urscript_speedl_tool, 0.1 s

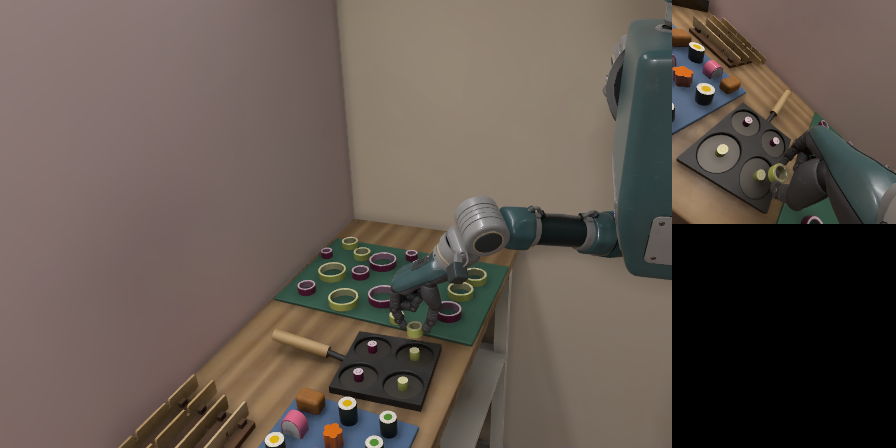R 83 591 800, -1 100 2, -94 -2 35, 13, tips 15 27 125, 15 66 126, 6 44 73, -9 40 65, -21 39 58. Base. Camera 660, -4 43 90, 100 9 0

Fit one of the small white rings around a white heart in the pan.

speedl(in_tool([0.037, -0.005, 0.007, 0.01, -0.01, 0.10]), a=5)
rq_move(255)
set_thumb([0.000, 0.000, 0.000])
set_index([0.000, 0.000, 0.000])
set_middle([0.000, 0.000, 0.000])
set_ring([0.000, 0.000, 0.000])
set_little([0.000, 0.000, 0.000])
set_base([0.000, 0.000, 0.00])
